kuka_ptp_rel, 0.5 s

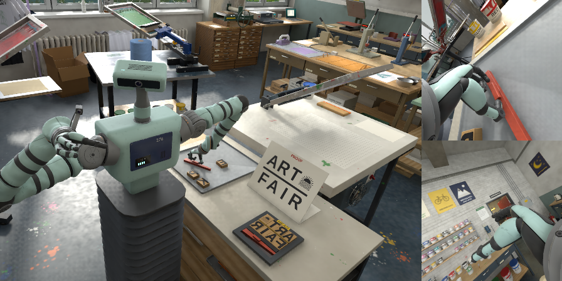R joints 30 82 29 132 65 -83 147, 394 -346 678, 88 48 3, 44 -82 35, 81, tips 13 -10 103, 18 89 104, 3 90 105. L joints -10 101 -103 119 -128 17 43, -205 451 21, 0 -1 -100, 94 34 -1, 31, tips 13 -9 91, 13 -69 91, 5 -36 62. Torso joints 363. Base. Camera 1043 -560 1083, -65 58 -49, 63 77 9

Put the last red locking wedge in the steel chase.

R: PTP_REL {A1 0.06, A2 0.09, A3 -0.05, A4 0.03, A5 0.03, A6 -0.05, A7 0.11}
L: PTP_REL {A1 -0.11, A2 -1.23, A3 0.28, A4 -1.11, A5 0.04, A6 0.06, A7 0.24}
L: GRIP(7.0)
L: SET_thumb({thumb_x 1.7, thumb_y -9.9, thumb_z -1.7})
L: SET_index({index_x 1.8, index_y 9.9, index_z -1.7})
L: SET_middle({middle_x 0.0, middle_y -0.1, middle_z -4.7})
